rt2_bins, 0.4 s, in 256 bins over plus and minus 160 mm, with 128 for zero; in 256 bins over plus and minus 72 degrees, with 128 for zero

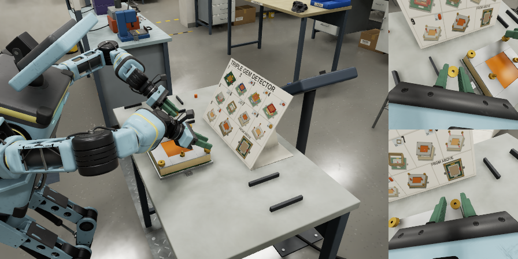R 675 -91 93, 79 15 -60, 18 -98 0, 34. L 578 156 94, 68 -28 -68, -38 -92 0, 23. Base. Camera 554 -1004 749, 7 84 -54, 99 -12 -5

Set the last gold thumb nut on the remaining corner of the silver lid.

0 128 128 128 128 128 128 176 72 72 128 128 128 101 255 128 128 128
